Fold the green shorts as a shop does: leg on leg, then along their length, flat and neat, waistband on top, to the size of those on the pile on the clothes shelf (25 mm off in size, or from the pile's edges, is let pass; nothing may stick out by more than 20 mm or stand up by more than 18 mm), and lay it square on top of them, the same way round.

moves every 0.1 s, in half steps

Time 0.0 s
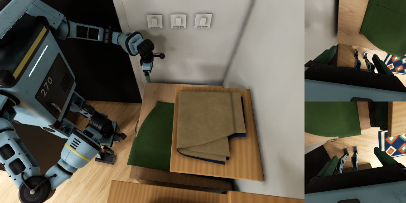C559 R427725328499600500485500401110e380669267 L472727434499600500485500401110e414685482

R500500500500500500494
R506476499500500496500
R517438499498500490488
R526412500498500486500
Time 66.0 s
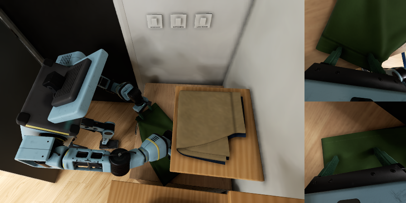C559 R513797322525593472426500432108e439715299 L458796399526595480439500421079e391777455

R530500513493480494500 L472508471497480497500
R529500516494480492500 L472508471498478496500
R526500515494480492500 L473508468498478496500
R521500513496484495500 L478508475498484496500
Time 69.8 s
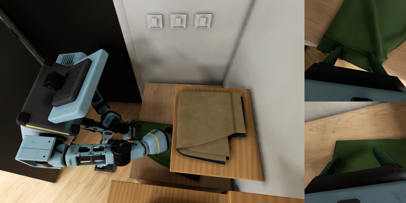C559 R536790340563577495493500400103e439719311 L445795361549587504507500400084e376782414

R471446484501496508492 L504484498501506502504
R457440475499494509500 L509478501501508502500
R442438466499492509492 L514476503500508500505
R431444460500492511500 L519480503500508500500
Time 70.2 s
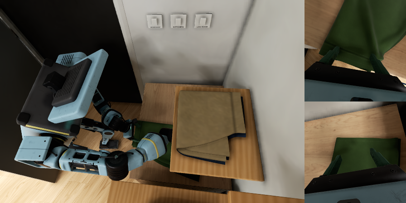C559 R525778335558581498497499400087e440704293 L448790362549587501501501400093e379781414

R425452456500492511492 L523486503501508502504
R422460455500492511500 L526490504501508502500
R419466454501494513492 L526496504499508503504
R418470450499494513500 L527504506498508501500
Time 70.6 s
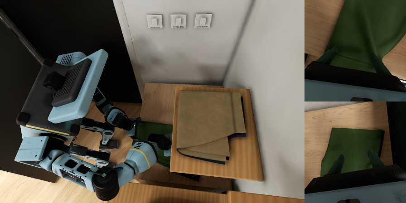C559 R508769325552586501503500400071e433692274 L453789362547588498495500400101e384780414

R416474451498492512492e458462427 L524512505500506500505
R416478451500492511500e453466431 L519518503501508502500
R415480449500492511492e449472431 L514522503501508502504e510502518
R415484449498492512500 L509526501500508500500
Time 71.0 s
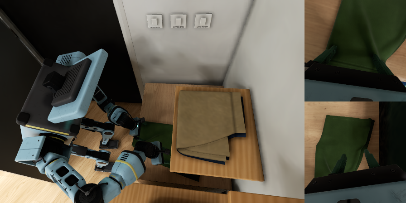C559 R492764316546589504508500400055e423685258 L457792363547588496490500400110e386780416

R428490459500494511500 L504524500500506500500
R465494480
R491500495 L500504500
R500502500498500501500
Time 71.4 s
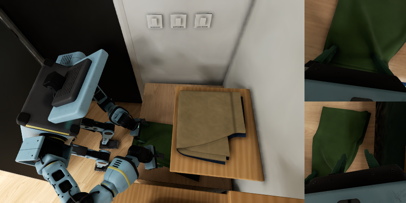C559 R483762310542591505511500401055e416683250 L457795363546588495487500401110e386781418

L500500500
hold
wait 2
R504500498
hold
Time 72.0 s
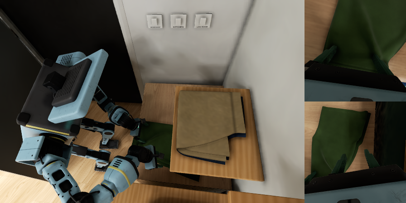C559 R483762310542591504511500401055e417683251 L457795363546588495487500401110e386781418

hold
hold
L500502500
L500508500
L500512500
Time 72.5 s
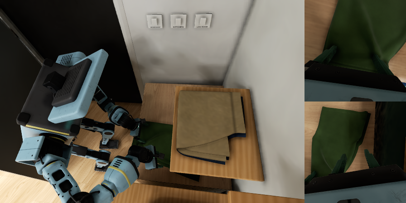C559 R483762310542591505511500401055e417683251 L457796363546588494488500401110e386781418

L500510500
hold
hold
L498508501
L492506501
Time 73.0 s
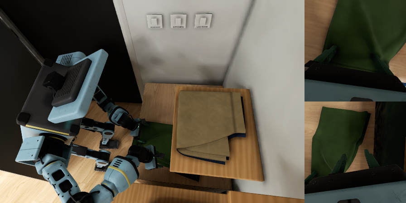C559 R483762310542591505511500401055e417683251 L457796363547588494488500401110e385781418

L486506504
L485506504
L484506503
L484506503
